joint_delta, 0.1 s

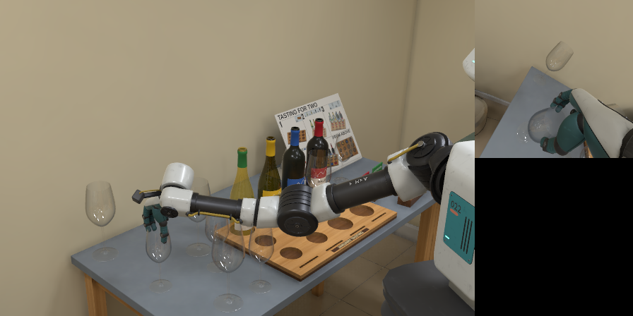R joints 48 32 44 -8 -71 53, 542 -630 178, 0 0 -100, 31 -95 0, 59, tips 15 9 124, 24 83 126, 6 82 126, -10 40 66, -21 39 59. Torso joints 403. Base. Camera 705 767 989, -25 -89 -39, -96 27 0

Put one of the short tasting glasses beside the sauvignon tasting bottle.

R499500500500500500499t500500500i500499499m500501500r500500500l500500500
